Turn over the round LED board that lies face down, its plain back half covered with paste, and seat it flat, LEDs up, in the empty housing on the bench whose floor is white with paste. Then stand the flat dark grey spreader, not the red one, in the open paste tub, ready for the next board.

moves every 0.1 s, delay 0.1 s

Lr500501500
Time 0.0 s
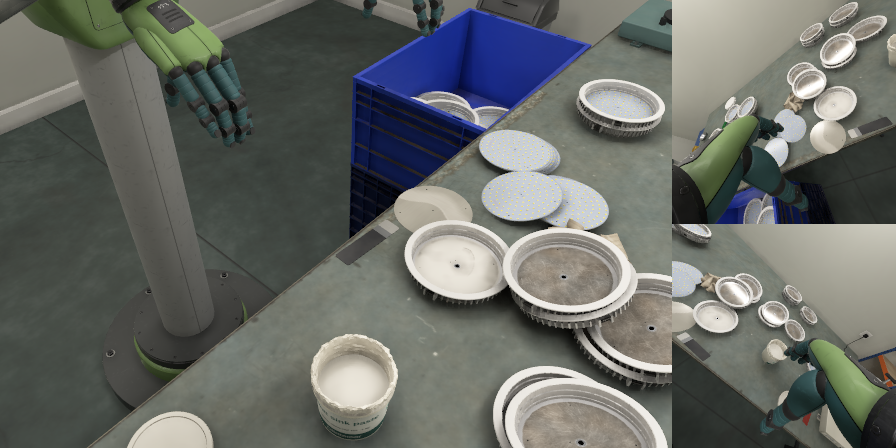C544 R461591394499600500582501443096t515488623i521606624m504606625r487607622l472604602e373568363 L526598480500600500417500556096t515512623i521394624m504394625r487393622l472396602e513577576

L504508495t500494501i500506501m500506500r500506500l500504502
L511521488501499501500t500489501i500511501m500512500r500512500l500509504
L516530483t500488501i500512501m500512500r500512500
L516531481501499501500t500487500i500512500m500512500r500512500
L516531481501499501500t500488500i500511500m500512500r500512500l501505503
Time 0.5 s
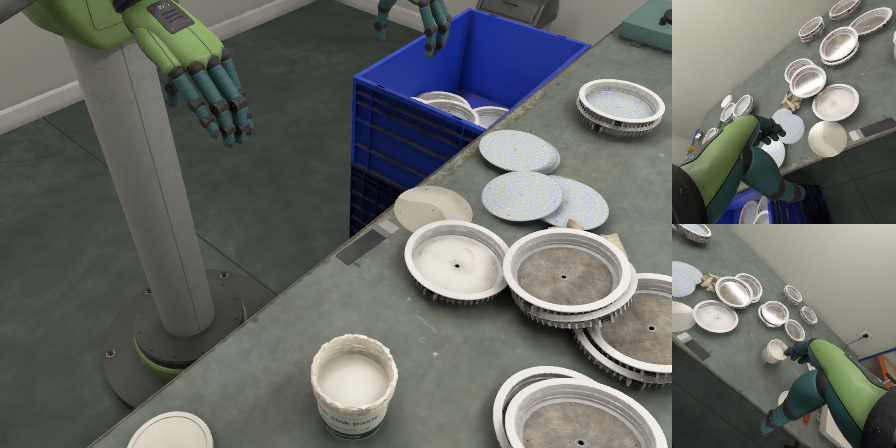C544 R461591394499600500582501443096t515488623i521606624m504606625r487607622l472604602e373568363 L531607475499600501417498556078t515500624i521407626m504406625r488406622l472404606e513581572

L516531481500499501500t500488500i500510500m500512500r500512500l501510503
L516531481500499501500t500488500i500511500m500512500r500512500l500515502
L516531482501498501500t500489500i500511500m500512500r500512500l500515501
L516531482501498501500t500491500i500512500m500512500r500511500l500512500
L517531481500499501500t500492500i500506500m500505500r500505500l500505500
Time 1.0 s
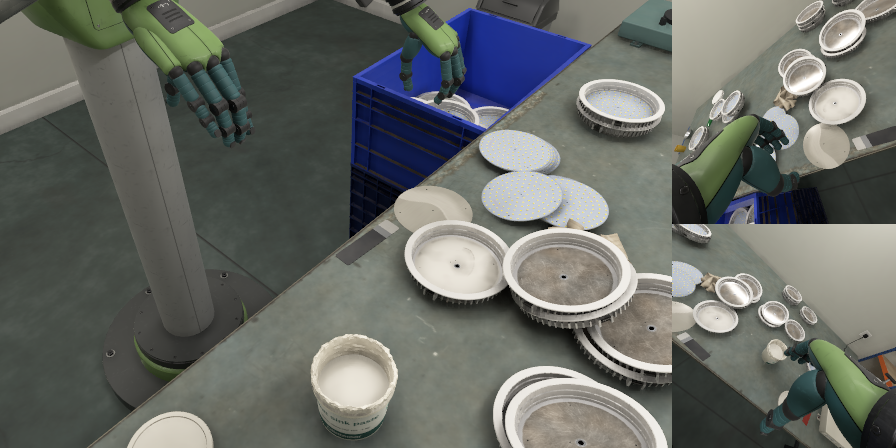C544 R461591394499600500582501443096t515488623i521606624m504606625r487607622l472604602e373568363 L540624464496600503416495553041t515481624i521425626m504426625r488426622l472422609e513589562

L516531481500499501500t500498500i500505500m500504500r500504500l500505500e500509481
L516531482501499501500t500497500r500502500
L517530482t500497499i500504499m500502499
L516531482500499501500t501488497i500507498m500504499
L516531482500498501500t500499500i500499500m500500501
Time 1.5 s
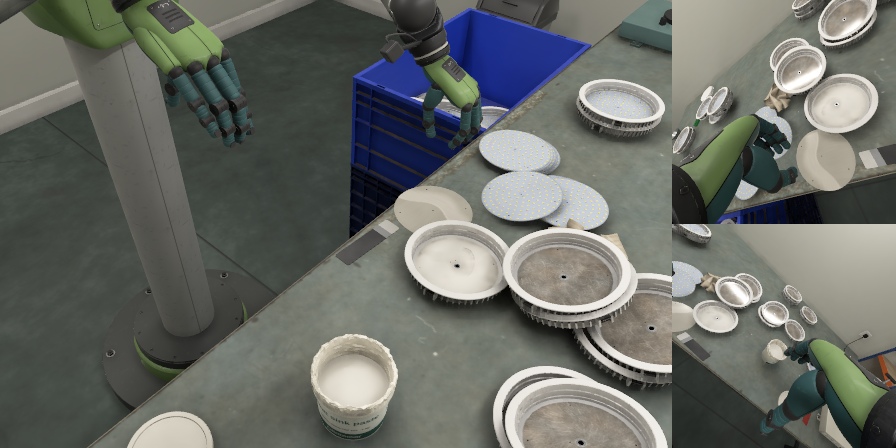C544 R461591394499600500582501443096t515488623i521606624m504606625r487607622l472604602e373568363 L549641454493600504415492552027t515474624i521433625m504432625r488431622l472429609e513595550

L516531481501498501500m500499501
L516531481
L516530481501499501500
L516530482
L516530481500499501500
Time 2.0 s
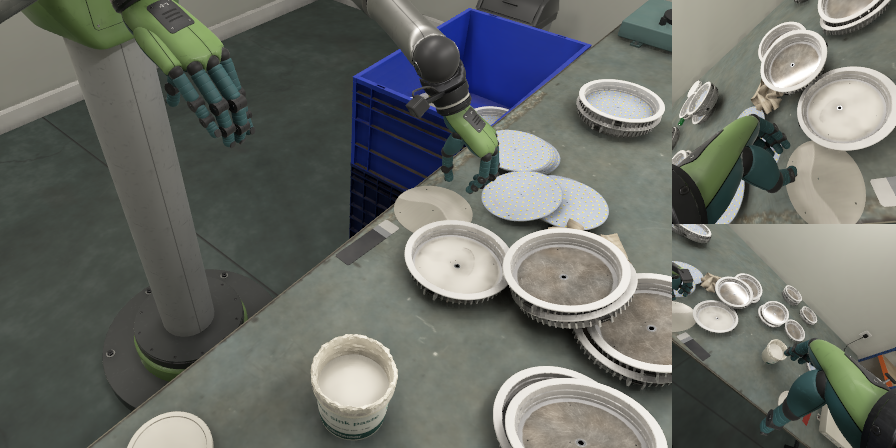C544 R461591394499600500582501443096t515488623i521606624m504606625r487607622l472604602e373568363 L558658444490599506414488550028t515474624i521432625m504432626r488431622l472429609e510600535

L512523487500499500500
L506509494
L501501499
hold
L500500500
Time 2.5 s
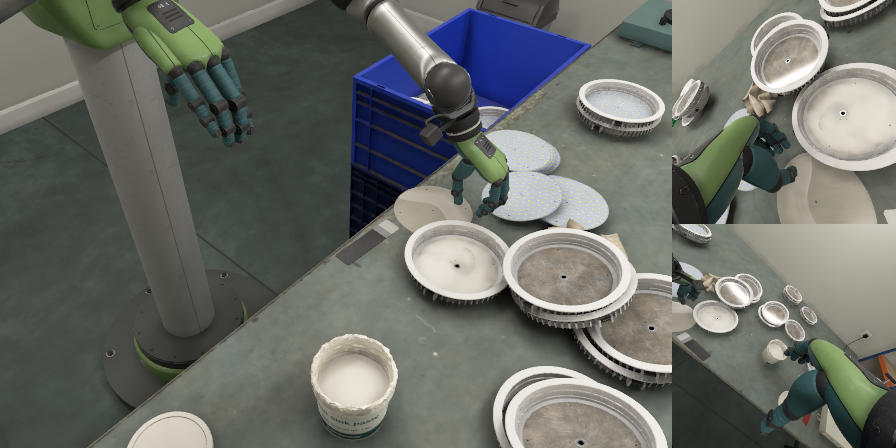C544 R461591394499600500582501443096t515488623i521606624m504606625r487607622l472604602e373568363 L562666440489599506414488549028t515474624i521432625m504432626r488431622l472429609e507601525

L502505500
L503514499
L502518499
L501516499
L501512500
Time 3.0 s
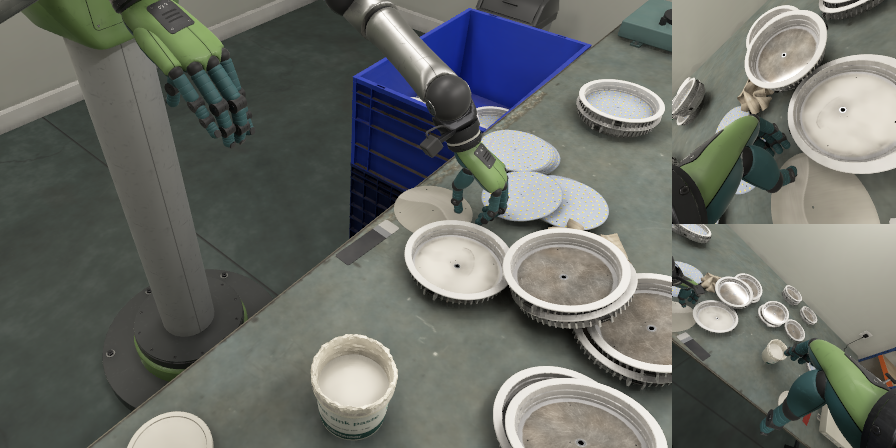C544 R461591394499600500582501443096t515488623i521606624m504606625r487607622l472604602e373568363 L563671440489599506414488549028t515474624i521432625m504432626r488431622l472429609e506603522

L500510500
L500507500
hold
L499504501m500499500
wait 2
L498503501i500498501e502497500
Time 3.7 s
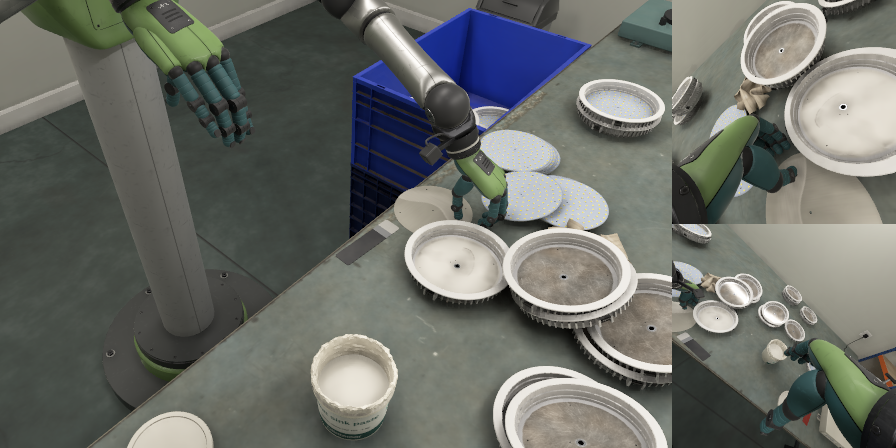C544 R461591394499600500582501443096t515488623i521606624m504606625r487607622l472604602e373568363 L563674439490599505413489549027t515474624i521433625m504432625r488431622l472429609e505604521

L497501502
L494500505i501497501
L490501509
L489501512
L489501512i500501500
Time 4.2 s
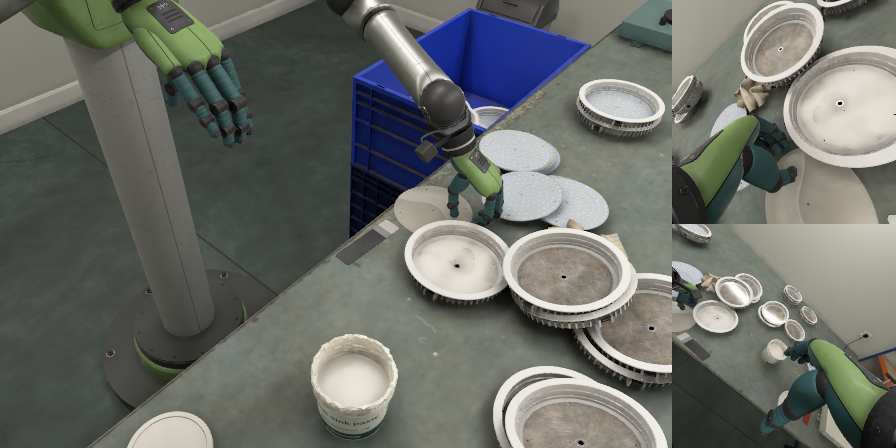C544 R461591394499600500582501443096t515488623i521606624m504606625r487607622l472604602e373568363 L561674441490599505413489549029t515474624i521430626m504431625r488431622l472429609e506604525

L489501512
L488501512i499502499m500501500
L490496511499500499500
L493487507498500497500i500502499
L490483508494501493500
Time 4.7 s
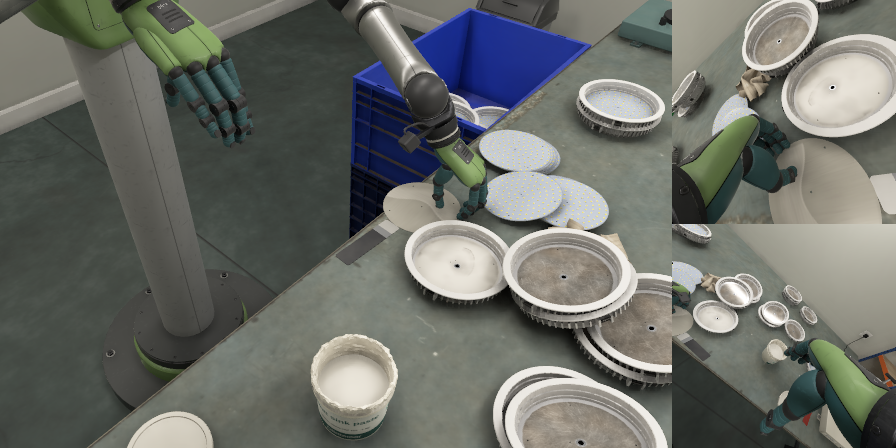C544 R461591394499600500582501443096t515488623i521606624m504606625r487607622l472604602e373568363 L555673447491599505413490549028t515474624i521431625m504431626r488431622l472429609e506606535

L482486513490502487500
L475492519487503482500
L469498520486503480500
L467501521485503480500e474519547
L466502522484503480500e469519544
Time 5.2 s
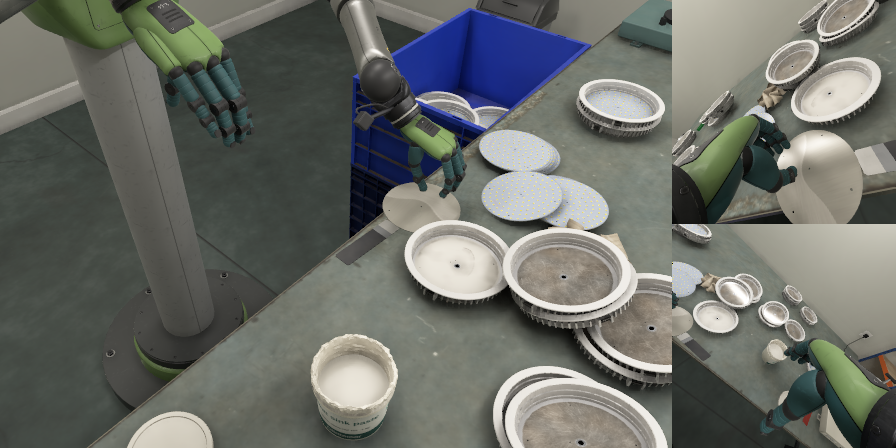C544 R461591394499600500582501443096t515488623i521606624m504606625r487607622l472604602e373568363 L546667454517598487417521551027t515474624i521432625m504432626r488431622l472429609e501611557

L467503522484504479500e464520539
L468504521484504479500e461520534
L471505519484503479500e461519526
L475508517484503479500e465517517
L481513513485503479500e473515505
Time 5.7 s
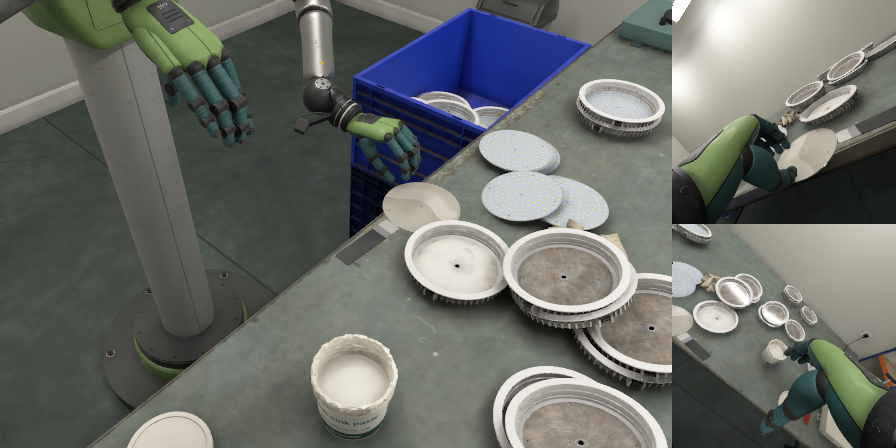C544 R461591394499600500582501443096t515488623i521606624m504606625r487607622l472604602e373568363 L530668465550577459436564543027t515474624i521432625m504432626r488431622l472429609e483621577

L486517509485503479500e482515493
L491520505484504479500
L495522502484504478500
L501518497487503482500
L507513491491503488500
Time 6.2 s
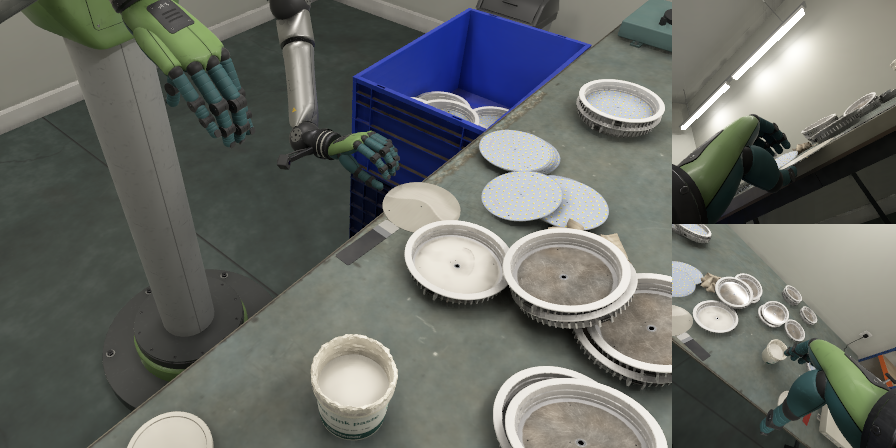C544 R461591394499600500582501443096t515488623i521606624m504606625r487607622l472604602e373568363 L524675469570537439470593523027t515474624i521432625m504432626r488431622l472429609e473630571

L512507488495502493500
L513504488497500496500
L510501491499500498500
hold
hold
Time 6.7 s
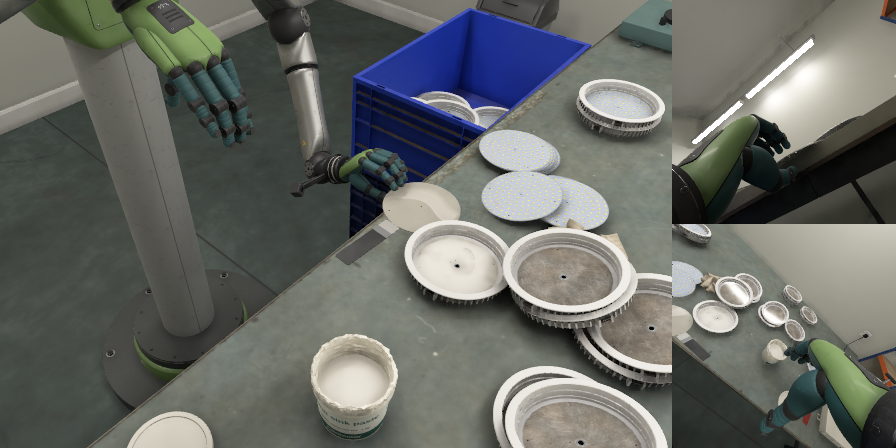C544 R461591394499600500582501443096t515488623i521606624m504606625r487607622l472604602e373568363 L530678463572521434485598514027t515474624i521432625m504432626r488431622l472429609e474634555

hold
Li500499501m500501500r500501500
L501501497t500495500i500503501m500505500r500505500l500505500
L502501494i500504500m500505500
Li500507500m500506500r500505500l500505500
Lt500496500i500506500m500506500r500505500l500505500
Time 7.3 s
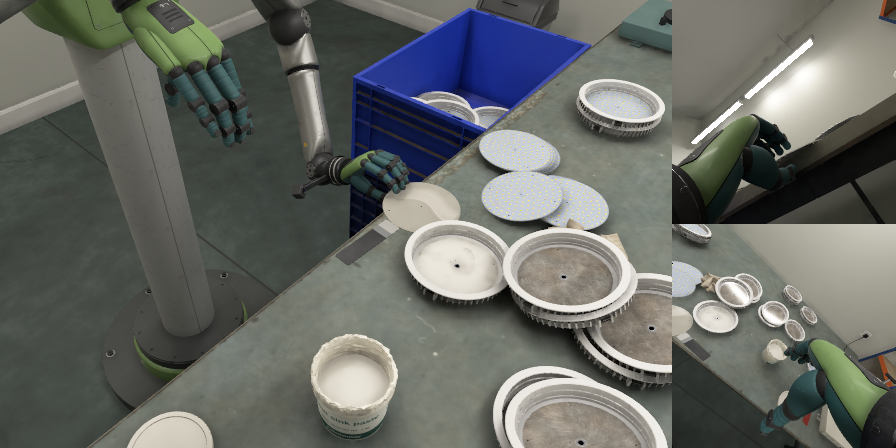C544 R461591394499600500582501443096t515488623i521606624m504606625r487607622l472604602e373568363 L530678462572521434485598514021t515471624i521434626m504436626r488435622l472433609e474634554

Lt500496500i500506500m500506500r500505500l500505500
L500500500t500496500i500507500m500506500r500505500l500505500
Lt500496500i500506500m500506500r500505500l500505500
Lt500496500i500507500m500506500r500505500l500505500
Lt500496500i500503499m500501499r500505500l500505500
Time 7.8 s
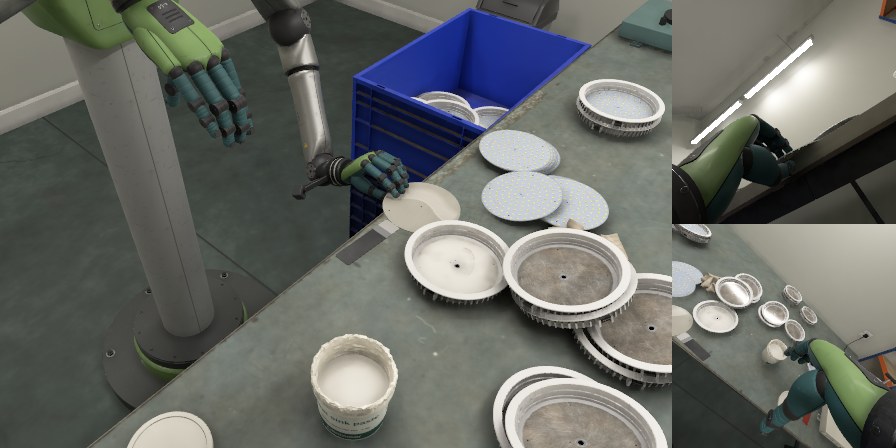C544 R461591394499600500582501443096t515488623i521606624m504606625r487607622l472604602e373568363 L530678461572521434485598514006t515465624i521444626m504444626r488443622l472440609e474634554

Lt500495500r500505500l501505500
Lt500495500i499500499
L500500501t500495500r500500499
L498492504t501485494i499510496m500505498r501504498l500504500
L497483507t504470484i499519492m501509496r501506497
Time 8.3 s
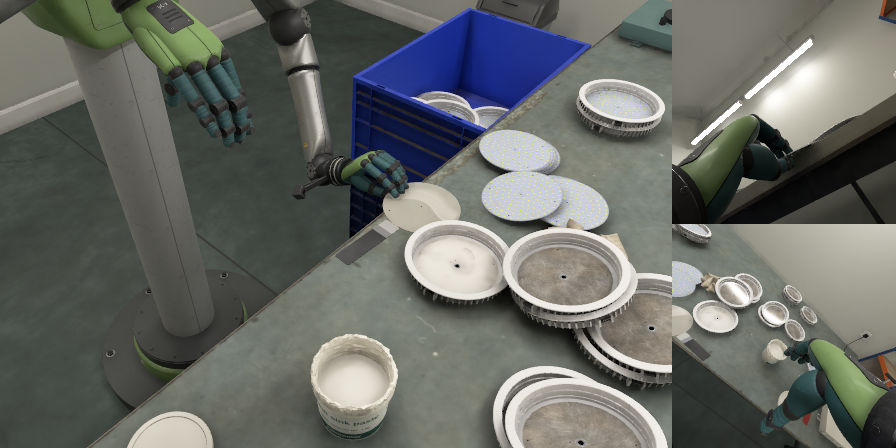C544 R461591394499600500582501443096t515488623i521606624m504606625r487607622l472604602e373568363 L530678461572521434485598514001t515461625i521445626m504445625r487447622l473447609e474634554

L496475507t506461475i498525488m501512494r501507497l500502500
L497469505499499501500i500525487
L498465501497498504500i501526486r501503499l500501500
L500463497495496509500t504464477i499527486
L504468492492494514500
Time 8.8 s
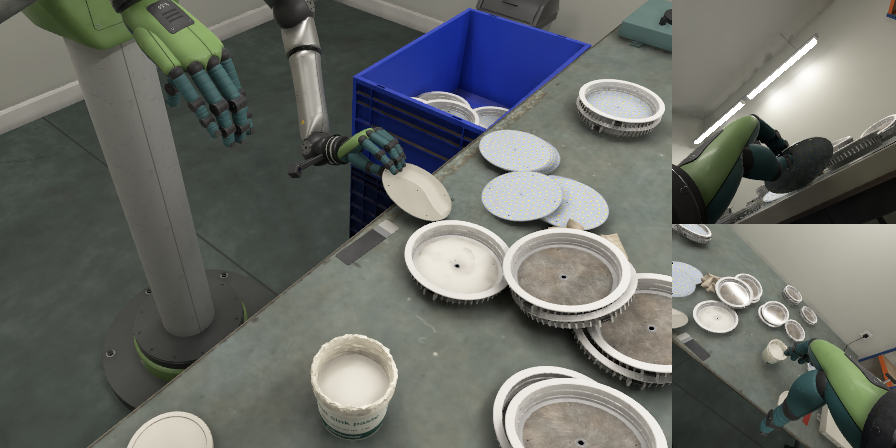C544 R461591394499600500582501443096t515488623i521606624m504606625r487607622l472604602e373568363 L529664464573522435481597512000t517456623i520445626m505448624r488450621l472450609e476630567

L507473489489492518500
L508476487488491521500
L508478487488490521500
L509479487488490521500t502465478i498528485m500511494
L509481487489491521500
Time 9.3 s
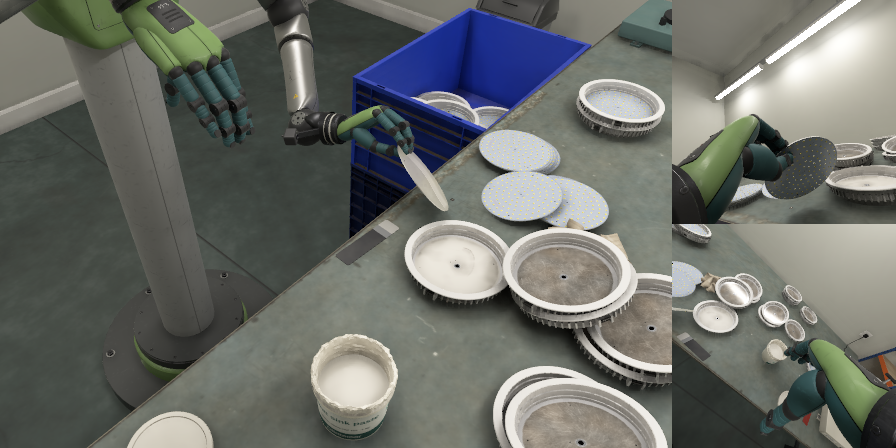C544 R461591394499600500582501443096t515488623i521606624m504606625r487607622l472604602e373568363 L532650459572535440449586489000t517456623i521445626m505447625r488450621l472451609e472632566

L508482488489491521500
L507484489488490520500e494508475
L507487489488490520500
L508489489489490521500
L507490490489491521500
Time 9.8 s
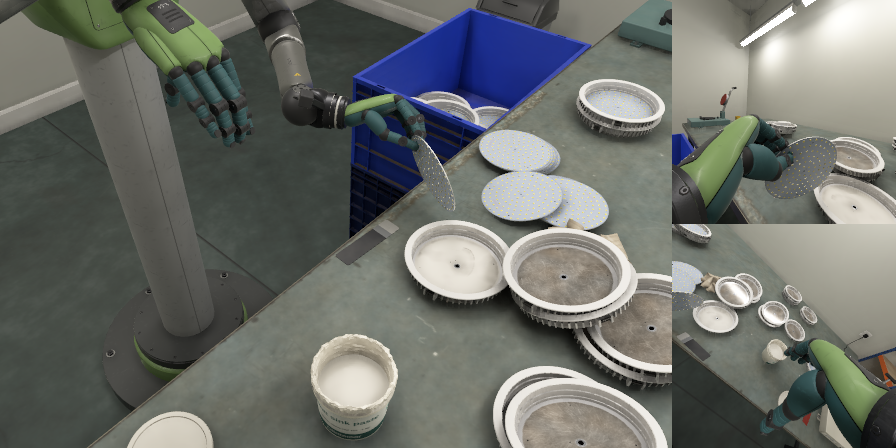C544 R461591394499600500582501443096t515488623i521606624m504606625r487607622l472604602e373568363 L536641452565549443425555462000t517456623i521445626m503448624r488450621l472451609e468637554

L507491490488491521500
L507494490489490521500t501466479e502500470
L507495489489490521500e514494473
L507496490489491521500e521490478
L507497490488491521500e523488481
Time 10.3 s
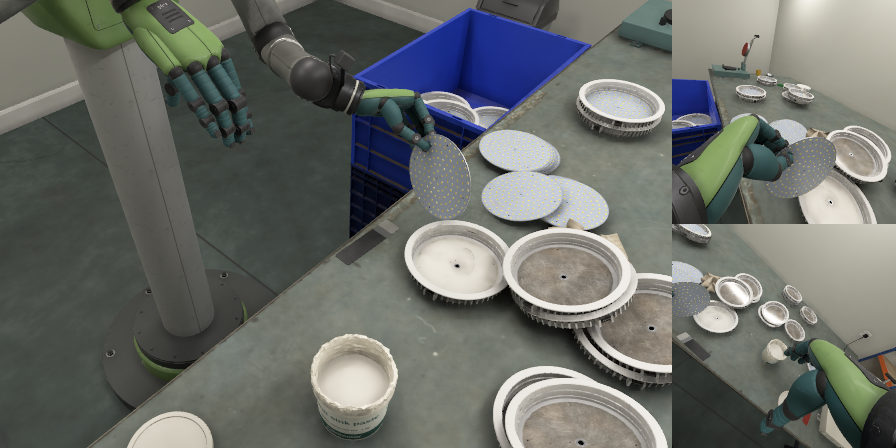C544 R461591394499600500582501443096t515488623i521606624m504606625r487607622l472604602e373568363 L539638446553561441420513441000t517456623i521445626m503448624r488450621l472451609e468637538

L507499490489491521500e523487483
L507501491489491521500e522486484
L507502491489491521500e521486486
L507502491489491521500e514488485
L507503491489491520500e505493482
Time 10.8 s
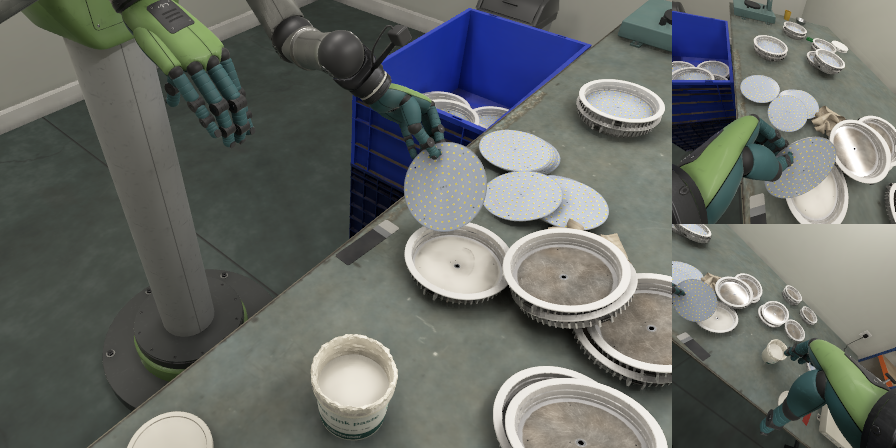C544 R461591394499600500582501443096t515488623i521606624m504606625r487607622l472604602e373568363 L543638441539565435435469430000t517456623i521445626m503448624r488450621l472451609e480630529

L507504491489492520500
L507506492490492520500t500466479i497529484r500503499
L506507492490492519500
L506508491490492518500
L506508492490492517500
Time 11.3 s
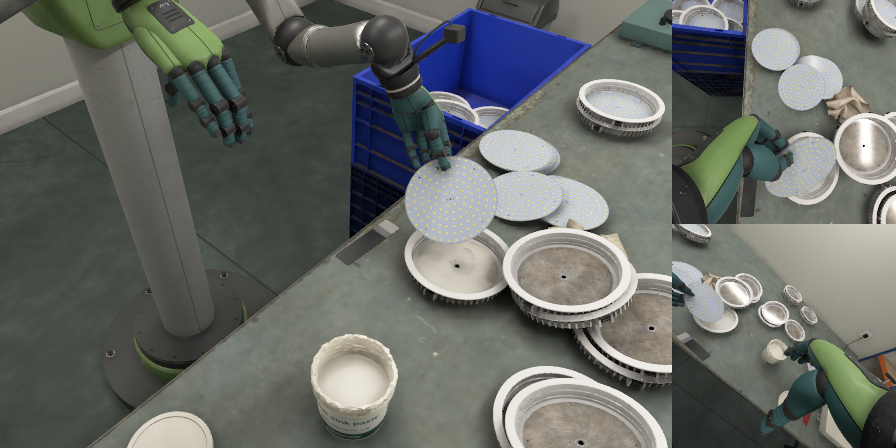C544 R461591394499600500582501443096t515488623i521606624m504606625r487607622l472604602e373568363 L546641436525563427465435432000t517456623i521445626m503448624r488450621l472451609e480627519

L506508492490492518500
L505509493491492518500
L505509492491492518500t499466479
L505508493491493516500
L503505495494496510500
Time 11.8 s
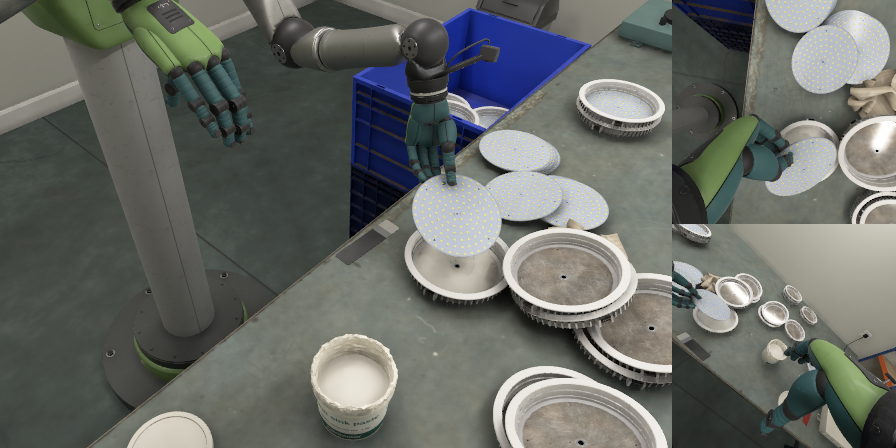C544 R461591394499600500582501443096t515488623i521606624m504606625r487607622l472604602e373568363 L548645431517556419500418443000t517456623i522445626m503448624r488450621l472451609e480624510

hold
hold
hold
hold
L501509499500501498500
L502518497501503495500t498466480m502511494e500503506
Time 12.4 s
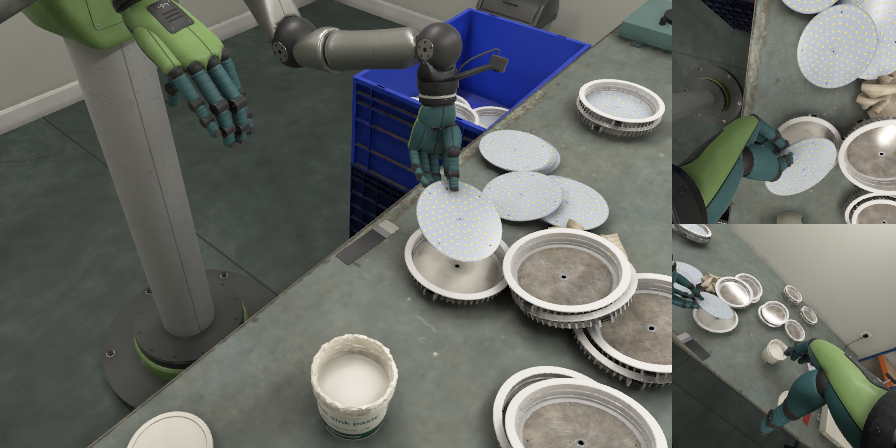C544 R461591394499600500582501443096t515488623i521606624m504606625r487607622l472604602e373568363 L549646429515553416509415448000t517456623i522445626m503448624r488449621l472451609e481622508

L502522497501503494500
L502521497501503494500
L502519496500503496500
L502518496500502497500
L502515496
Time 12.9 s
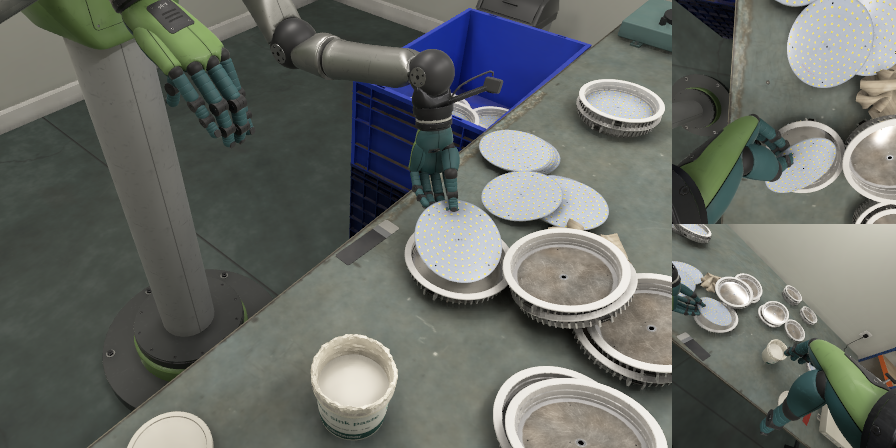C544 R461591394499600500582501443096t515488623i521606624m504606625r487607622l472604602e373568363 L550657428515553416499416446000t516457623i522446626m505448625r488449622l472451609e480624510

L502513496501500499500
L502510496505500501500
L501508497510499504500
L501504497514498505500e517477483
L501503497515497505500e520473483
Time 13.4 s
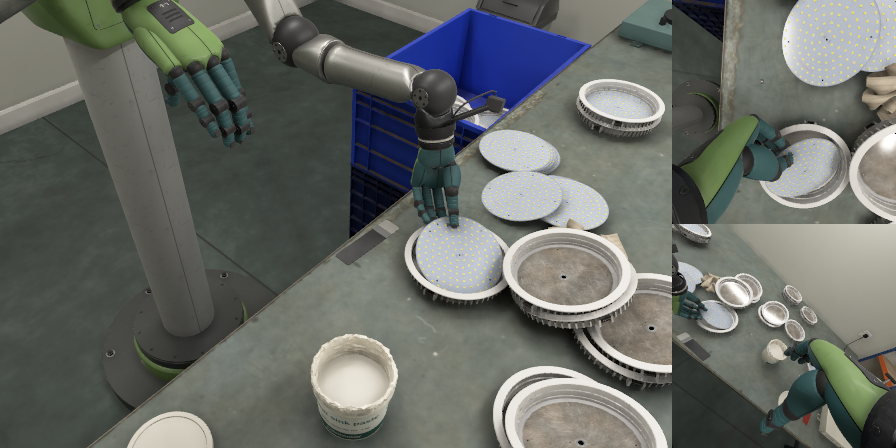C544 R461591394499600500582501443096t515488623i521606624m504606625r487607622l472604602e373568363 L551664426514559421499420440000t516457623i522446626m505447625r488449622l472451609e482621506

L501501499510498504500
Lt498466480m500511494r501506497
hold
L500502501
Lt498473486i497521489m500509495r500505498
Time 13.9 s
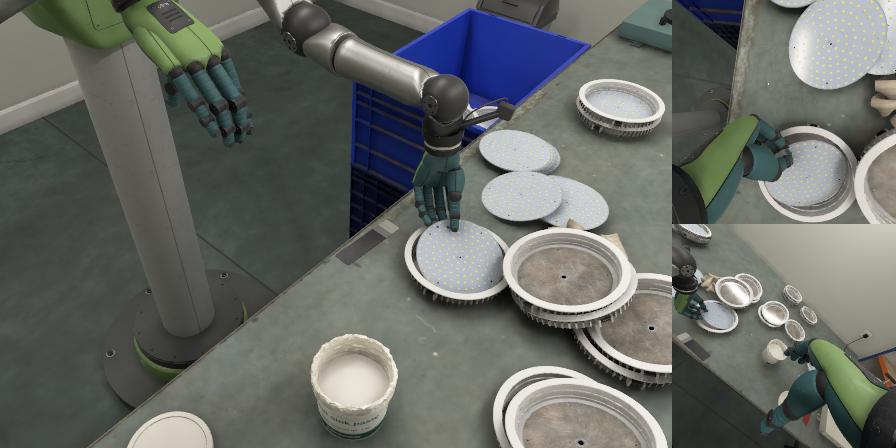C544 R461591394499600500582501443096t515488623i521606624m504606625r487607622l472604602e373568363 L552665425512570430505429430000t516457623i522446626m505447625r488447622l472451609e487613502

L500502500t499491496i499508497m500503498r500502499
L499502499t500501500i500499500m500499500r500499500
L499500497502498502500i499499500m500499500l500498500
L500499497503497503500t500501500i500499500m500498500r500498500l500497500e507487492
L500498497504497504500t500501500i500499500m500497500r500497500l500496500e509485493
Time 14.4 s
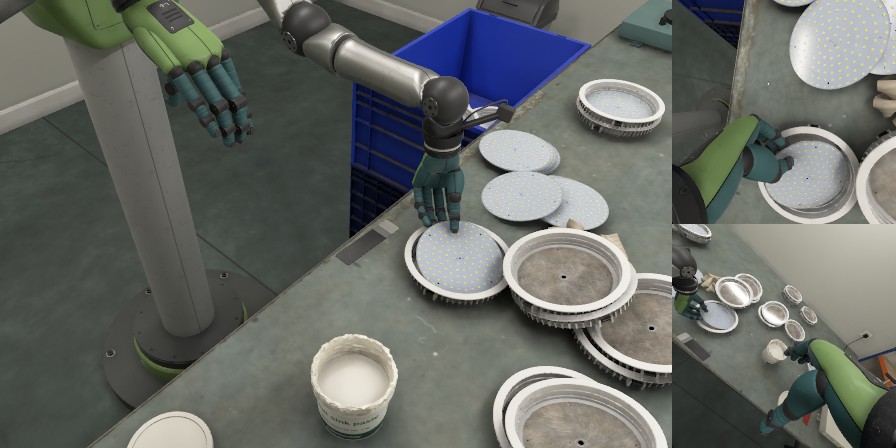C544 R461591394499600500582501443096t515488623i521606624m504606625r487607622l472604602e373568363 L551665425512571431507430429000t516460624i522444626m506446626r487446623l472450609e487612501

L501498498503497504500t499506500i500495499m500494499r500493499l500494500e508486493
L500498500t499508501i499494499m499494500l500488500
L499499504501499501500r500495499
L499500507i499499500r500498500
L499501507500500500500t500501500i500501500m499497500
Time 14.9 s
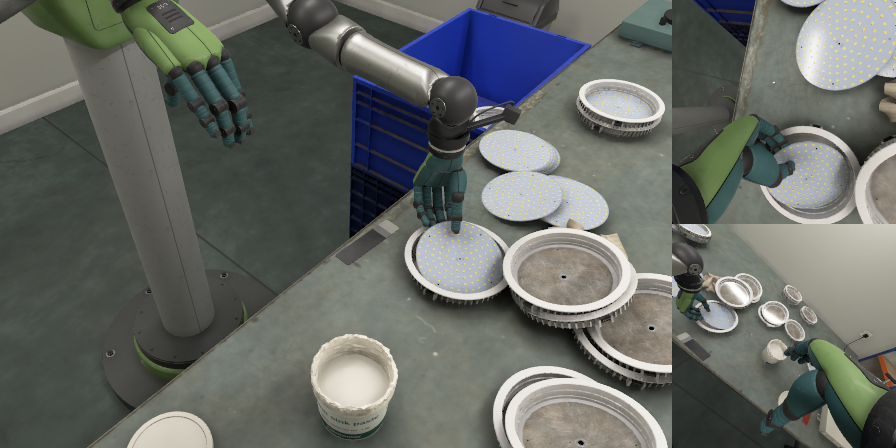C544 R461591394499600500582501443096t515488623i521606624m504606625r487607622l472604602e373568363 L551665425512574434513433427013t515467624i521437625m505440625r487438622l472438609e490608499

L499501507m499496501
L499500508m499496501
L499496509497503500500m499496501
L499490509495506500500m499497501
L500484507493509499500m500500501
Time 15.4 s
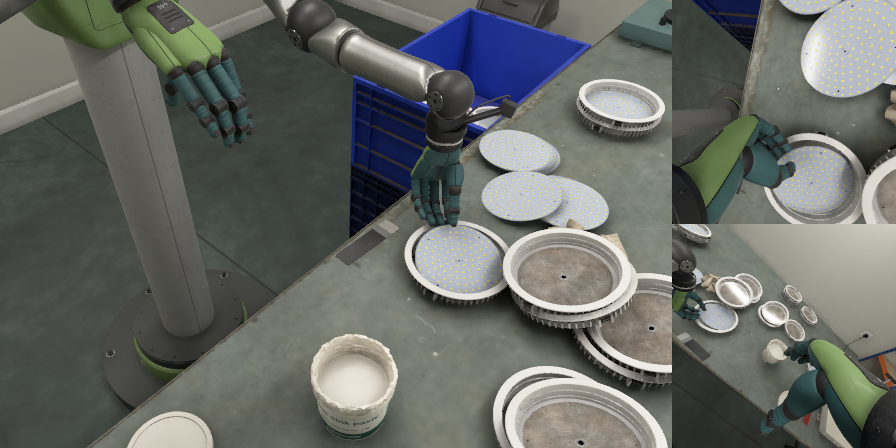C544 R461591394499600500582501443096t515488623i521606624m504606625r487607622l472604602e373568363 L551664429511573433512432428015t515468624i521438625m504437625r487437622l472436609e489613504

L501483505493510499500m501502500
L501489503495507499500
hold
hold
hold
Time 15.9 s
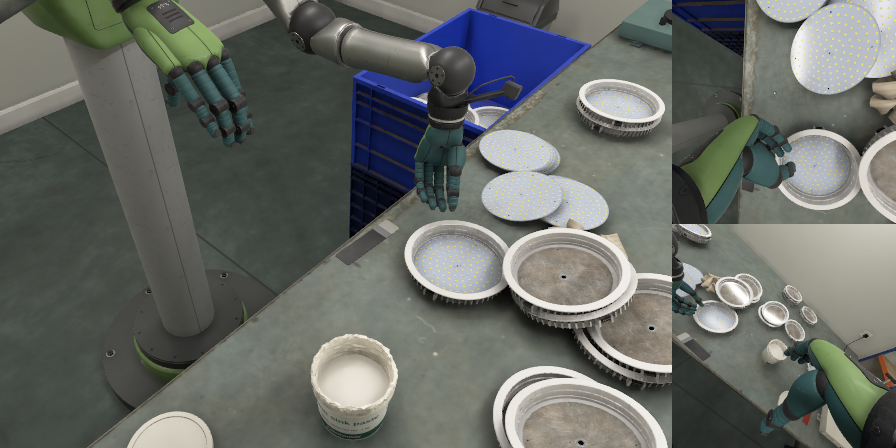C544 R461591394499600500582501443096t515488623i521606624m504606625r487607622l472604602e373568363 L551657431503567426502426433014t515468624i521438625m504438626r487437622l472436609e490616510

R514518509500501501500t500505501i500495501m500494500r500495500l500496502 L500493511495495500500t500506500i500494500m500494500r500495500l500494500
R528536517499502502500t500511501i500489501m500489500r500489500l500492504 L499486523491491499500t500512500i500489500m500489500r500489500l500490500
R535544522499503503500t500511501i500488501m500488500r500488500l500493504 L500485529489489498500t500516500i500484500m500484500r500486500l500487500
R533543521499503503500t500512500i500488500m500488500r500488500l500495502 L499485527488490498500t500513500i500487500m500487500r500488500l500487500e486522532
R532543520499503503500t500512500i500489500m500488500r500488500l501494503 L499485527488490498500r500492500
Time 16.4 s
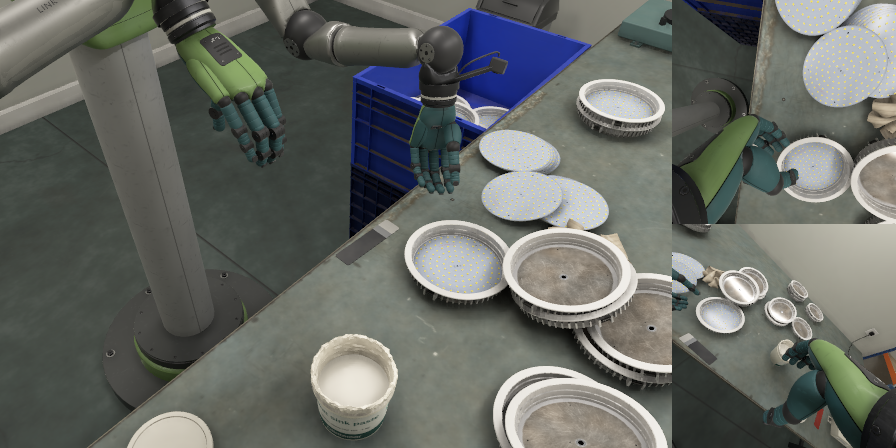C544 R473606401496600499580503440080t515499624i521593626m504594625r488595622l472597606e385575365 L551651440514556419508417444042t515481624i521425625m504424626r487425622l472424610e485624519

R533542521499503503500t500512500i500489500m500488500r500488500l501492503 L500485528489490498500
R533542521499503502500t500512500i500489500m500488500r500488500l500488502e537518519 L500485526489490498500
R533543521499503502500t500511500i500489500m500488500r500488500l500486501 L500486525489490498500t500501500
R533542520499503502500t500510500i500488500m500488500r500488500l500489500 L500491516493494499500
R532543519499503502500t500509500i500494500m500495500r500495500l500489500
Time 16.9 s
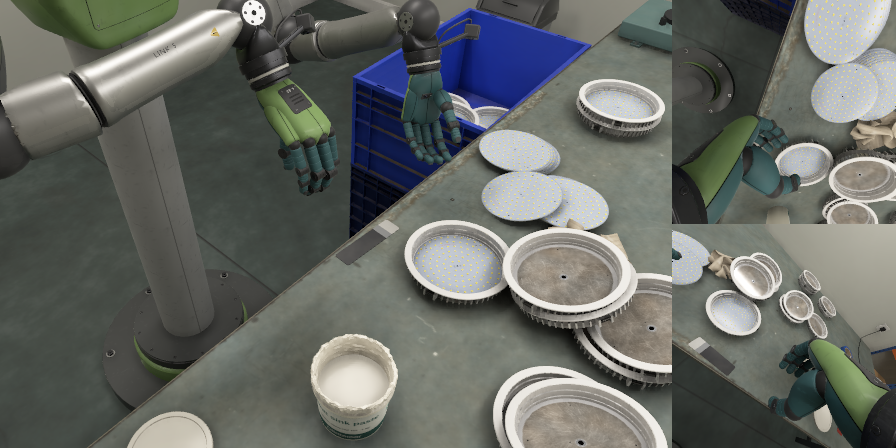C544 R490629413490599498576507436042t515518624i521575626m504575625r488575622l472580609e406586375 L551643454531538413513408464052t515486624i521420625m504419626r487419622l472418609e477633532

R529544514499502502500t500502500i500495500m500496500r500496500l500496500
R524546510500502502500t500503500l500496500e520516523
R517546503500503502500t500503499i500496499e513515518
R512546498499503502500t501512497i500493498m500496499e508516516
R509545494499502501500t500502500i500499500m500499500e505516515
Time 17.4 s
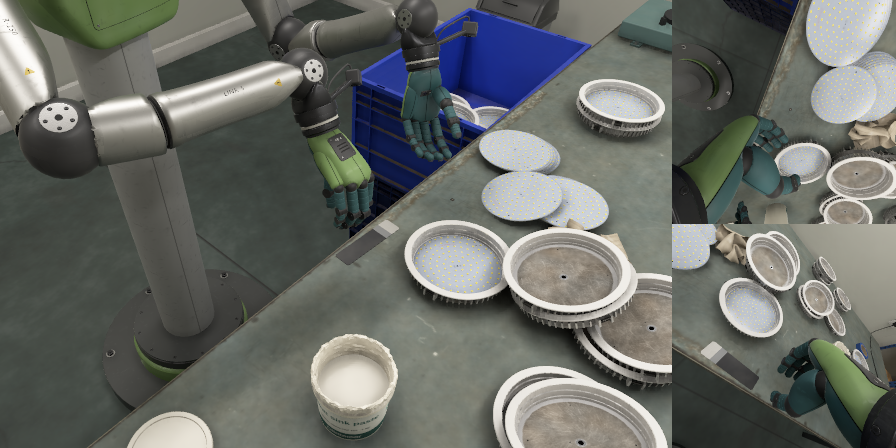C544 R503653418484599498573510432027t515525624i521567625m504569625r488569622l472572609e419596388 L551642454532538413513407465052t515487624i521420625m504419626r487419622l472418609e476633533

R507542494500502501500t500498501i500503501e503514513
R504526495
R501508498m500501500
hold
R500500500499500500500
